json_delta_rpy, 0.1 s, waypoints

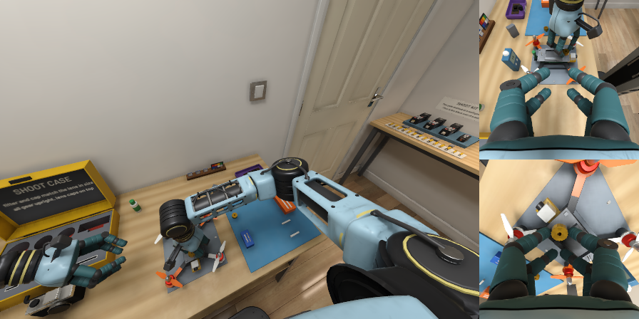R 379 15 876, 5 -4 -100, 69 73 1, 24, tips 18 -20 131, 19 21 131, -19 9 128, -19 -10 128. L 394 193 989, -2 -79 -62, -100 2 0, 26, tips 19 21 131, 19 -21 131, -19 -21 131, -19 21 131. Base. Camera 129 -34 1456, 67 -32 -67, -42 -91 0

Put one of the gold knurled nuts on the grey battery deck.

{"right": {"position": {"x": 0.5, "y": 0.0, "z": 6.0}, "rotation": {"roll": -0.1, "pitch": 0.1, "yaw": 0.4}, "grip": 0.24, "thumb": {"thumb_x": 0.0, "thumb_y": -1.1, "thumb_z": 0.1}, "index": {"index_x": 0.0, "index_y": 1.5, "index_z": 0.1}, "middle": {"middle_x": 0.0, "middle_y": 1.2, "middle_z": 0.0}, "ring": {"ring_x": 0.0, "ring_y": -1.2, "ring_z": 0.0}}, "left": {"position": {"x": -0.1, "y": -0.5, "z": 0.0}, "rotation": {"roll": -0.1, "pitch": -0.4, "yaw": -0.2}, "thumb": {"thumb_x": 0.0, "thumb_y": 0.2, "thumb_z": 0.0}, "index": {"index_x": 0.0, "index_y": -0.3, "index_z": 0.3}, "middle": {"middle_x": 0.0, "middle_y": -0.6, "middle_z": -0.2}, "ring": {"ring_x": 0.0, "ring_y": 0.5, "ring_z": 0.4}}, "base": {"forward": 0.7, "left": 0.0, "turn_left": 0.0}}
